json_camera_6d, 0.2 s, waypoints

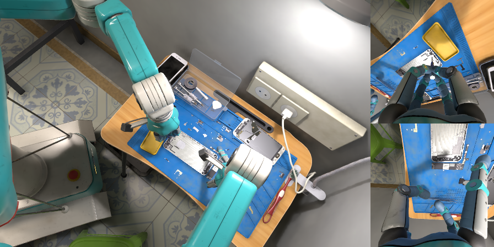R 108 159 700, -5 36 93, 99 -13 10, 16, tips 0 -15 111, 93 0 111, 0 14 111, -95 0 110. L -51 22 731, 6 39 92, -90 -37 22, 4, tips 0 9 123, 9 0 123, 0 -8 123, -10 0 124. Base. Camera 785, 5 -36 -93
{"right": {"position": [0.108, 0.159, 0.700], "rotation": [-0.161, -0.924, 0.347, 0.986, -0.132, 0.104], "gripper": 0.016, "thumb": [0.000, -0.015, 0.111], "index": [0.093, 0.000, 0.111], "middle": [0.000, 0.014, 0.111], "ring": [-0.095, 0.000, 0.110]}, "left": {"position": [-0.051, 0.022, 0.731], "rotation": [-0.428, 0.843, -0.326, -0.902, -0.374, 0.216], "gripper": 0.004, "thumb": [0.000, 0.009, 0.123], "index": [0.009, 0.000, 0.123], "middle": [0.000, -0.008, 0.123], "ring": [-0.010, 0.000, 0.124]}, "base": [0.000, 0.000, 0.000]}

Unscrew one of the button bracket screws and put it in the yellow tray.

{"right": {"position": [0.108, 0.159, 0.700], "rotation": [-0.161, -0.924, 0.347, 0.986, -0.132, 0.105], "gripper": 0.016, "thumb": [0.000, -0.015, 0.111], "index": [0.096, 0.000, 0.108], "middle": [0.000, 0.015, 0.111], "ring": [-0.096, 0.000, 0.108]}, "left": {"position": [-0.051, 0.022, 0.731], "rotation": [-0.415, 0.848, -0.329, -0.908, -0.363, 0.209], "gripper": 0.000, "thumb": [0.000, -0.003, 0.117], "index": [-0.008, 0.003, 0.113], "middle": [0.000, 0.008, 0.113], "ring": [0.009, 0.003, 0.113]}, "base": [0.000, 0.000, 0.000]}
